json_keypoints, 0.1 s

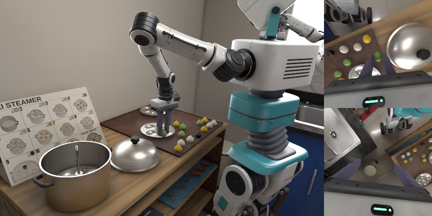R 299 -350 396, 0 0 -100, 34 94 0, 128. L 306 327 91, 1 0 -100, -17 99 0, 32. Base. Camera -519 868 558, 80 -51 -33, -52 -85 5
{"right": {"points": [299.7, -350.6, 515.8, 274.4, -420.0, 395.8, 324.6, -280.8, 395.9]}, "left": {"points": [305.3, 327.5, 210.9, 301.6, 352.5, 90.8, 310.3, 301.4, 91.1]}, "base": [0.0, 0.0, 0.000]}

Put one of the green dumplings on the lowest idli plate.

{"right": {"points": [300.0, -350.4, 515.9, 274.7, -420.0, 395.9, 324.8, -280.7, 395.9]}, "left": {"points": [296.9, 356.6, 231.9, 291.2, 381.1, 112.0, 302.5, 332.7, 111.9]}}
